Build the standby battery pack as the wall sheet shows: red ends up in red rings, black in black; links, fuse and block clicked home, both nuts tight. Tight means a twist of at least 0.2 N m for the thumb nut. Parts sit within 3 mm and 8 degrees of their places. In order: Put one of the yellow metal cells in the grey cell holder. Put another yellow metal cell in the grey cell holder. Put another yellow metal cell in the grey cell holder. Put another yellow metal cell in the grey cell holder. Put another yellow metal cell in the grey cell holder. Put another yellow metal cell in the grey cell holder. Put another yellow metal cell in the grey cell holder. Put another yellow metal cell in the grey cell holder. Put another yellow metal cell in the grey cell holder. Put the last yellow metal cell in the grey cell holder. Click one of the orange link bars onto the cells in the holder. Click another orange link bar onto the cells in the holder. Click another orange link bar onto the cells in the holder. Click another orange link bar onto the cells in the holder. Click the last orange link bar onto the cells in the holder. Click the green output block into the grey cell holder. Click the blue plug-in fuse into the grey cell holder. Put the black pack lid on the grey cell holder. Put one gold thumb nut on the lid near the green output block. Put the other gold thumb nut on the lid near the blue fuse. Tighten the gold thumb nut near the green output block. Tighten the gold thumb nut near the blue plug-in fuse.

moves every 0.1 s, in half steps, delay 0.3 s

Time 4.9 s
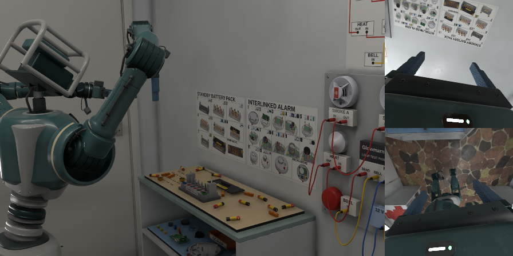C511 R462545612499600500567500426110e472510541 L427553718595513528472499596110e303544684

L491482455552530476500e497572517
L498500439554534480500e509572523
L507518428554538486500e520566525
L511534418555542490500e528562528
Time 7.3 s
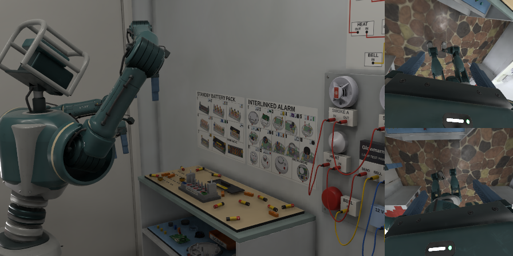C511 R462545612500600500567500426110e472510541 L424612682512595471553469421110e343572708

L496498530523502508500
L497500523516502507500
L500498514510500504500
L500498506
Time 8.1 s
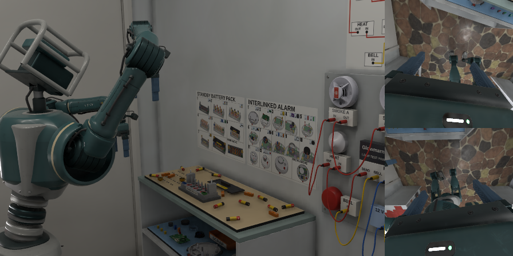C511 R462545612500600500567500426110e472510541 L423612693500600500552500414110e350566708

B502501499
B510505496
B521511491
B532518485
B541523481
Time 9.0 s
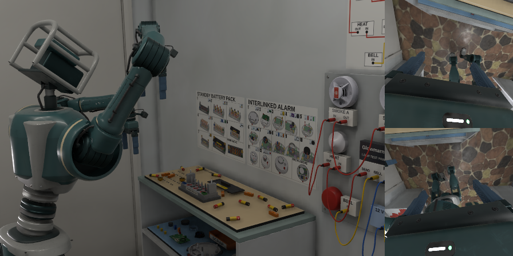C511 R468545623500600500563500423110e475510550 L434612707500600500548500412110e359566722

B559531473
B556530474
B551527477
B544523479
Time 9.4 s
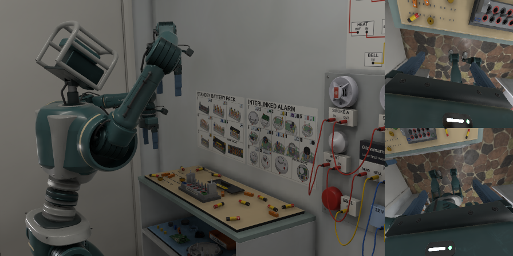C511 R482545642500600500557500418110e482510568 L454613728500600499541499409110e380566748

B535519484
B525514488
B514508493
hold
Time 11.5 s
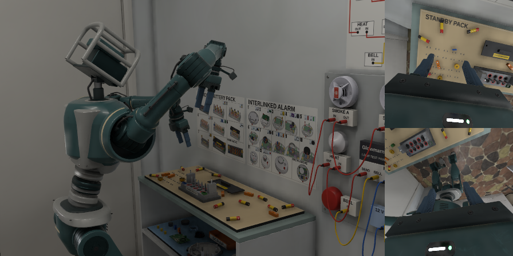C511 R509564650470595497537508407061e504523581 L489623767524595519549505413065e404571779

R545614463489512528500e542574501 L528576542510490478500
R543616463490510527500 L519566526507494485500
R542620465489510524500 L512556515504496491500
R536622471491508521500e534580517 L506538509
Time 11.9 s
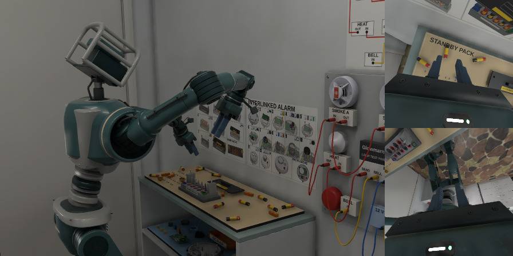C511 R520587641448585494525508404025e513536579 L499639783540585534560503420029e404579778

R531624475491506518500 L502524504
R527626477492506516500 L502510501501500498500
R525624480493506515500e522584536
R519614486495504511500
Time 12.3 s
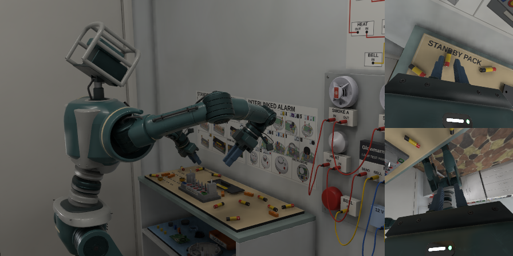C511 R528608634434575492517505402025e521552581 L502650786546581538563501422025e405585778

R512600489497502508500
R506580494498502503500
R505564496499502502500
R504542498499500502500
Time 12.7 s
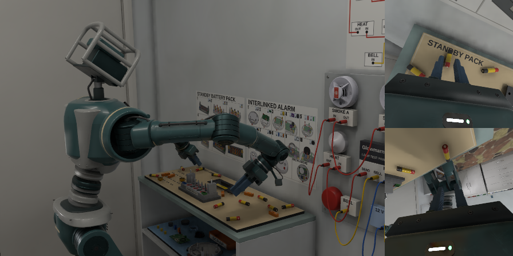C511 R534637629424565491513501401025e526570588 L502652787546580538563500422025e405586777

R503526499
R502512501
hold
hold
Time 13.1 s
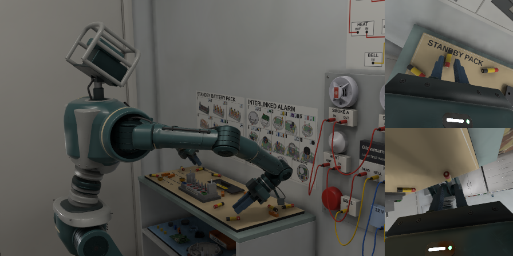C511 R535650628422562492511501401025e526579594 L502652787546580538563500422025e405586777

hold
hold
L501510498
L501520498500502500500
L501528498
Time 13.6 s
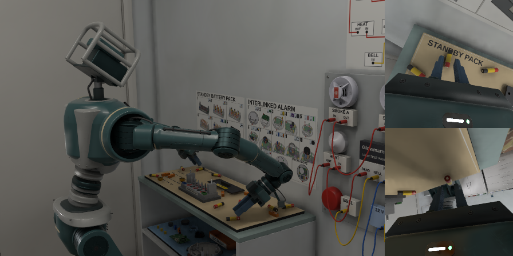C511 R535652628422562491512500401025e526580595 L502652787546580538563500422025e405586777

L500528500502502501500
L500524500
L500518500
L500512500
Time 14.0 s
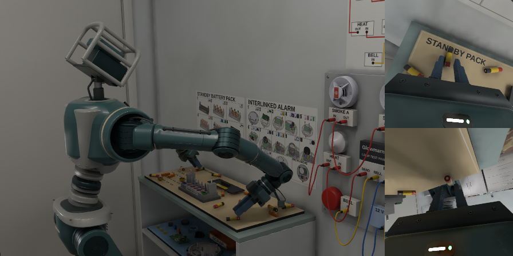C511 R535652628422562491512500401025e526580595 L502655787547580538562500422025e406587777

L500506500500500500475
hold
hold
hold
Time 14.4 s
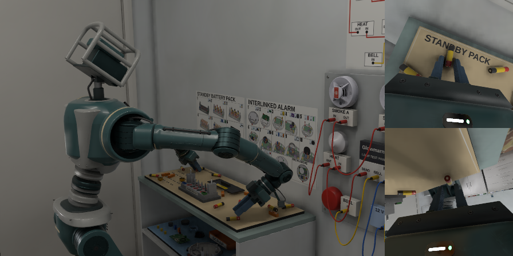C511 R535652628422562491512500401025e526580595 L502659786546580538562501422025e407589777

L500500500
L496494495500502500500
L490486489503506502500
L482470476510512506500
L473458464515520510500e483472508
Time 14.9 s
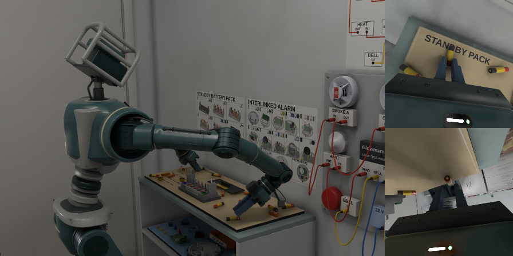C511 R535652628422562491512500401025e526580595 L502659786547580538562501422012e407589777

L468450446524532515500
L464448434534542522500
L466452423541550529500
L469456418544554531500
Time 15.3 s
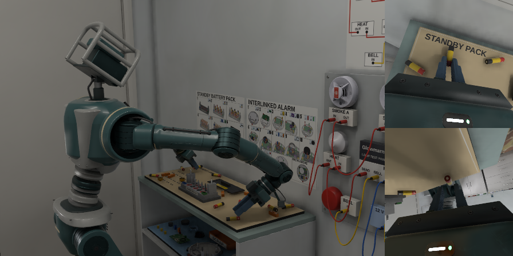C511 R535652628422562491512500401025e526580595 L499654782547579539555508417012e404586778

L473462416547556535500
L476466415548558536500e545470493
L480472416549560539500e560464489
L483476415549560541500
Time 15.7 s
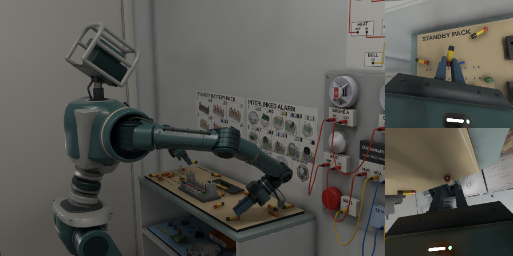C511 R535652628422562491512500401025e526580595 L492644769547577543526534410012e403580779

L485480416548558543500
L488482416548558543500
L489486417550558544500
L493490419552556545500
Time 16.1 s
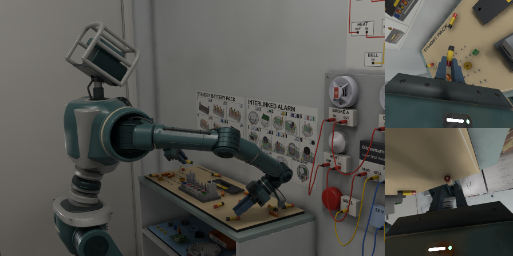C511 R535652628422562491512500401025e526580595 L487637750547573550471566431012e414574776

L496492421551556547500e600462429
L499496423550556549500
L503498428549554550500
L507502433547550549500
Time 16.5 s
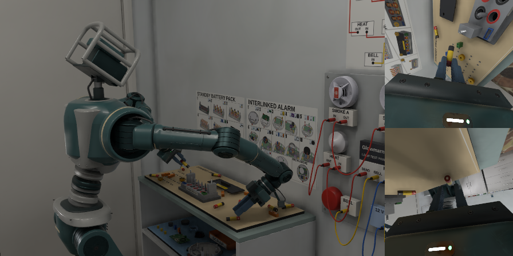C511 R535652628422562491512500401025e526580595 L485633733546569556429566477012e434568767

L511506445542544546500
L517510456536538540500
L521512471529530533500
L524514482523524524500
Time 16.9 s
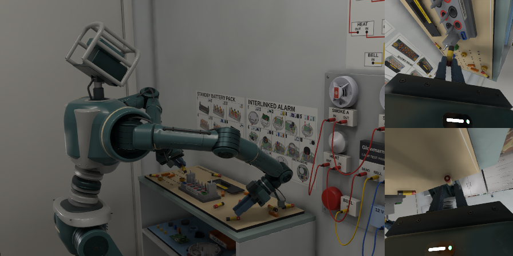C511 R535652628422562491512500401025e526580595 L485633720546565561412541523012e452561750

L520512491514516516500
L514510497506508509500
L507504500502504504500
hold
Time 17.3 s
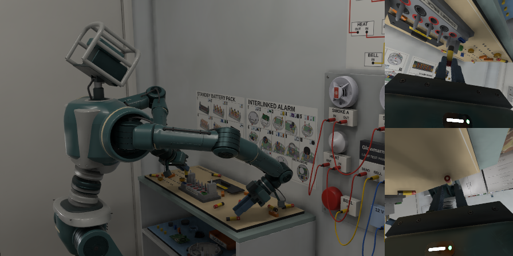C511 R535652628422562491512500401025e526580595 L490635712545561566416504553012e459560738

hold
hold
hold
R499506497 L501510506
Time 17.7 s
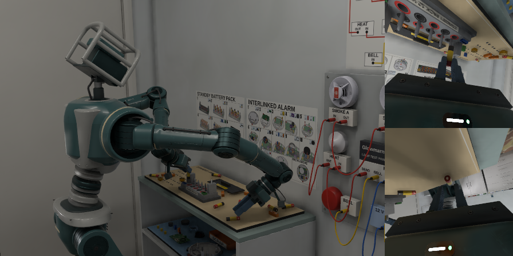C511 R535652628422562491512500401025e526580595 L491636711545561566418499557012e460560736

R498514496 L502520511503500499500
R499518497 L502526511
R501518498 L501526506
R501518498 L500522504
R500514500e497516498 L501516503
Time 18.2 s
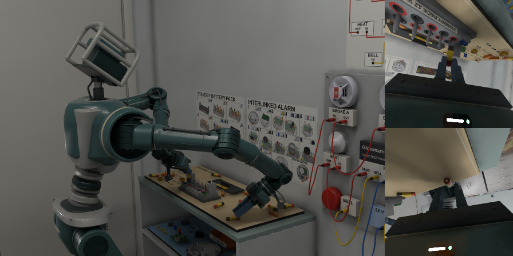C511 R535654628422562491512500401025e526581595 L492639713545560566418499557012e460561737

R500508500 L501512503
L500512500
L500514500
L500514500
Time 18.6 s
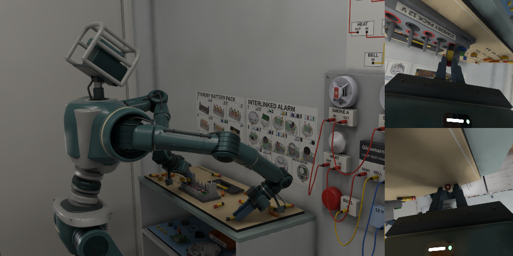C511 R535657628422562491512500401025e526584595 L492643714545560566418499557012e461564736

L500508500
L500504500
hold
hold
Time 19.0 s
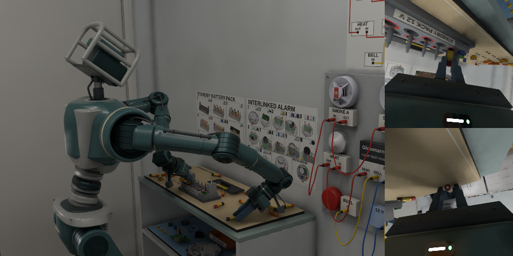C511 R535657627422562491512500401025e526584595 L492646714545560566418499557012e461566736

L500508500
L500516500
L500518500
L500514500
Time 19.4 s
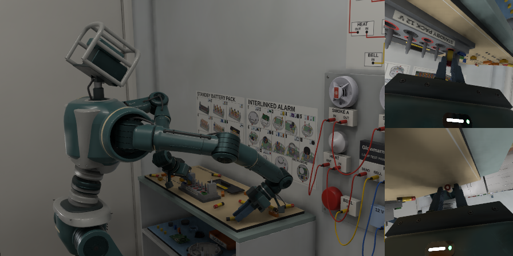C511 R535657627422562491512500401025e526584595 L492646714545560566418499557012e461566736

hold
R500502500500500500475 L502504501500500500510
L500502500500500500505
hold
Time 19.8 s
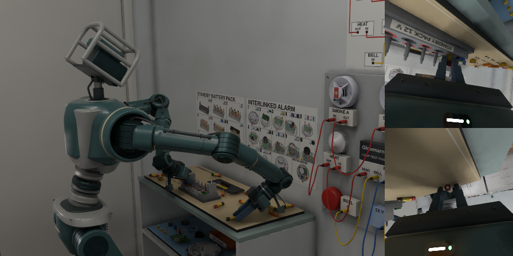C511 R535657627422562491512500401025e526584595 L492649713545560566418499557012e462568735

hold
hold
hold
hold
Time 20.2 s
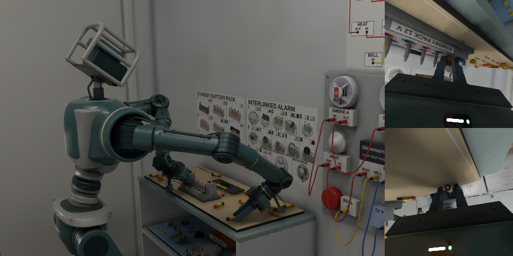C511 R535657627422562491512500401025e526584595 L492650713545560566418499557017e462569735

hold
R500500500 L502498501
R499492502501500498500 L502490501
R497480505505498496500 L500478500
R494460513512498493500 L498460499
R490444522518496490500 L496452500500498500500
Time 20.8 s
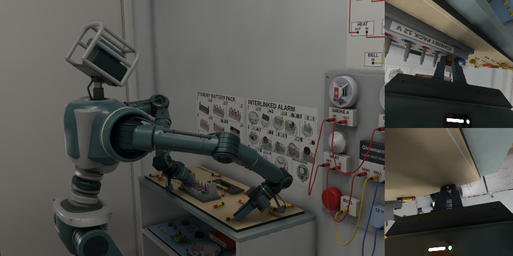C511 R535657627422562491512500401012e526584595 L492650714545560566418499557017e462568735

R481432537530492483500 L478458508497494501500
R474428552541488477500 L461468520494488501500
R465432565551486469500 L451476550489480502500
R462440573554482464500e479462441 L449484579484472502500
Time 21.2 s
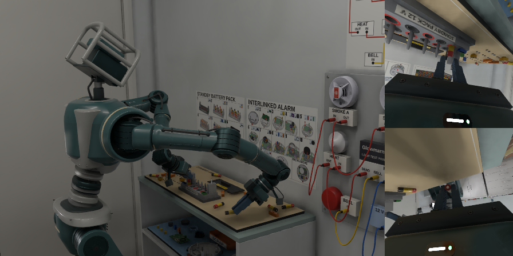C511 R534650630425566494514507401012e526578589 L492643714545560566418499557017e461563736

R462452578553478458500 L454492608483466504500
R461462579551476454500 L463498624483462504500
R460472581549474450500 L475504631484462502500
R460476581545474448500 L482510631486462503500
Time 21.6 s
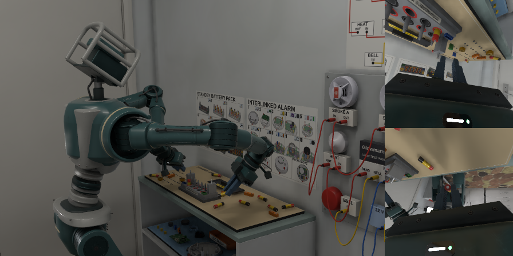C511 R528638640439578509526531408012e522569576 L484637720537564567412501548017e453559747

R461484582542472446500e498486499 L489514631488462504500e413514561
R461490579538472441500 L497520631491464503500e425532549
R461498579532474440500 L502526630492466505500
R461504575527474439500 L508530624493468503500
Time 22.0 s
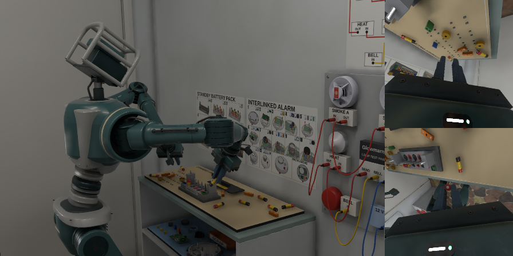C511 R519630659468589533558546433012e519567570 L476638749515574566402503519017e433556765

R465512565521478445500 L517532606494472501500
R470518554516482453500 L522532591496476502500
R477522543512486463500 L526530567499484502500
R486524534510490470500 L525528550499490502500
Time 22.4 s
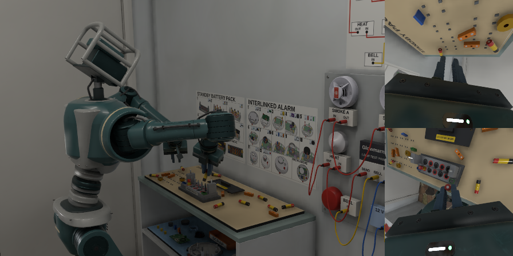C511 R511629676498587550586527457012e522563576 L476643775497578562400501494017e421562773

R491520521506494480500 L521520530500494500500
R495516511502496489500 L515512517
R498508503500498496500 L508506505
hold
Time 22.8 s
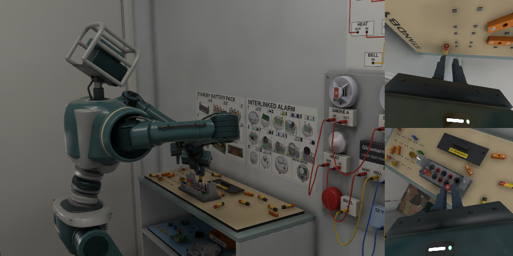C511 R506633685516579559595505468012e525567587 L480650791487579559402499480017e424568772

hold
hold
hold
R506510502498500499500 L499508497
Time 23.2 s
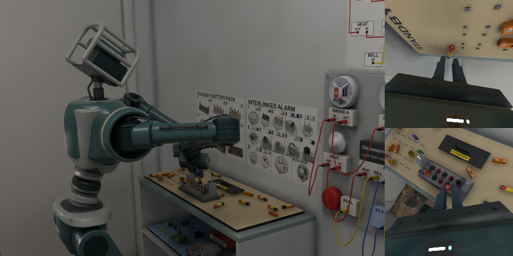C511 R505635687519578560595500470012e526570590 L482651793486579559402499479017e426569771

R511520505 L499518497
R509524504498500499500 L498526499499500502500
R508524503 L498526499
R506522502 L498524499
R503522502498500499500 L500518500
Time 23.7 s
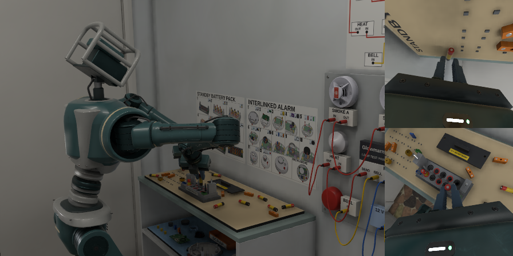C511 R507638687519578559595500470012e526570590 L482654793486579560402499479017e427570771

R502518501 L500510500
R500514500 L500504500
R500512500
R500512500
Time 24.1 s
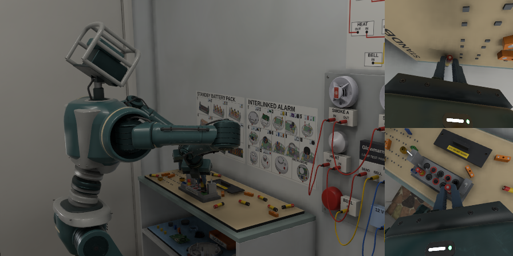C511 R508642687519579559595499470012e526573591 L482658793486579559402498479017e428573771

R500514500
R501514498
R501510498
hold
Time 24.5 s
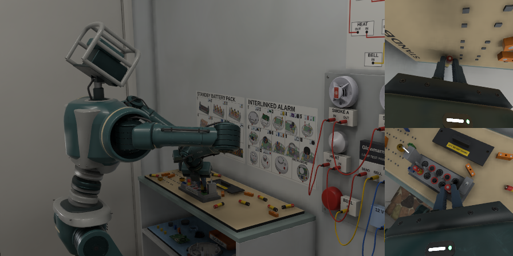C511 R508645687520579558595499470012e526575592 L482659793486579559402498479017e428573771

hold
hold
R500508500
R500516500
R500518500
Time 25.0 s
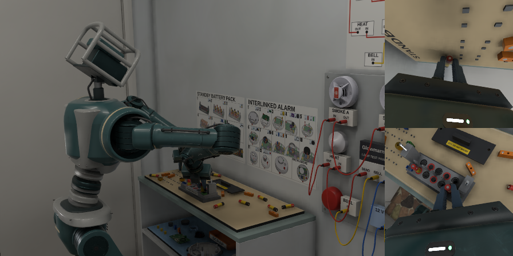C511 R508647687520579559595499470012e526577592 L482658793486579559402498479017e428573771

R501514498
R501508498
R501504498500500500510 L500500500500500500482
R500502500500500500505
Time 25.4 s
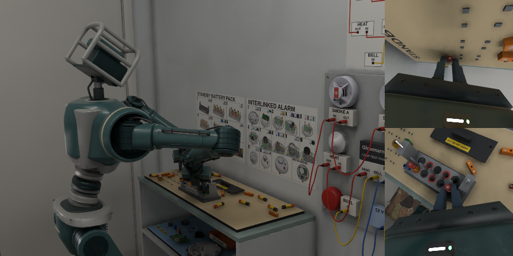C511 R508650687520579558595499470012e526579592 L482658793486579559402498479017e428573771

hold
hold
R500498500 L500498500
R500490500 L501490498498500499500
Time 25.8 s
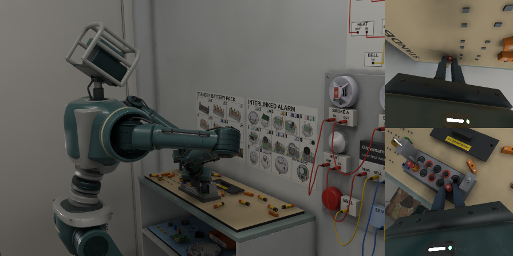C511 R508650687519579559595499470019e526579592 L482658793486579559402498479013e428573771

R500476500e501478503 L502478494497500501500
R500458500 L504458486492500505500
R498446499 L505440477486502507500
R501446498500502500500 L510424459476504511500
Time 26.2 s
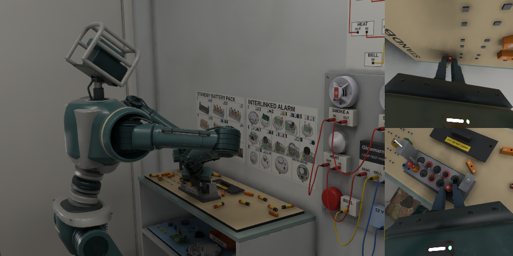C511 R508650687520579559595499470017e526579592 L482658793486580559402498479012e428573771

R503458492497506501507 L513418439469508515500
R515474474492514505500 L519420422459510519500
R524488451489526510500 L521428409451512521500
R534506429485538512500 L523442398445514519500
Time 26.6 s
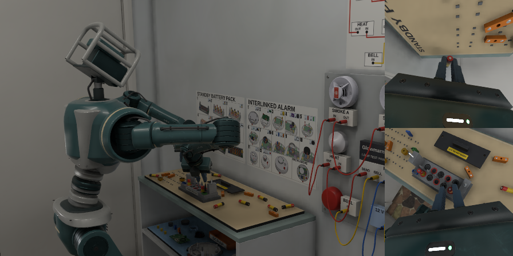C511 R508639687520579558595499469017e526572591 L484644786482586549402490482012e426567771

R540522416484546511500 L525452395441516517500e537496479
R540538416483544508500 L526464393440516516500e540502476
R536546426486540507500 L525470390438516512500
R527550444490530505500 L524480389437516509500
